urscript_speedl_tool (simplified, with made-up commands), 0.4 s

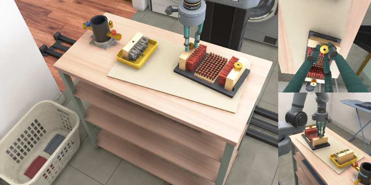R 126 843 905, 0 100 2, -37 -2 93, 30. Base. Camera 961, -8 78 62, 99 10 0

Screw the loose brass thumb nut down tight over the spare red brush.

speedl(in_tool([0.006, -0.006, -0.003, 0.00, 0.00, 0.00]), a=5)
rq_move(205)
set_base([0.000, 0.000, 0.000])
